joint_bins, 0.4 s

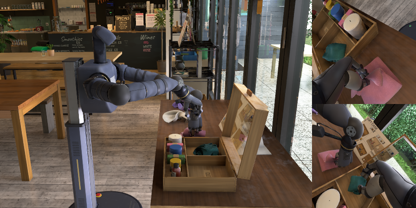R joints 105 61 -102 106 86 -53 18, 563 -238 205, 1 0 -100, 87 50 1, 27, tips 15 26 124, 23 68 125, 6 67 125, -10 40 66, -22 40 59. L joints 79 -7 -88 46 89 -77 -47, 576 -77 47, 7 42 -90, 14 89 43, 5, tips 15 -30 126, 23 -51 126, 7 -50 125, -10 -43 56, -22 -42 51. Torso joints 678. Base. Camera 470 -1740 743, -6 95 -30, 100 6 -2

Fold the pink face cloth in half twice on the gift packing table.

128 128 128 128 128 128 128 71 128 128 128 128 128 128 128 128 128 128 128 128 128 128 128 128 125 127 124 127 127 128 0 128 128 128 128 128 128 128 128 128 128 128 128 128 128 128 128 128 128 128
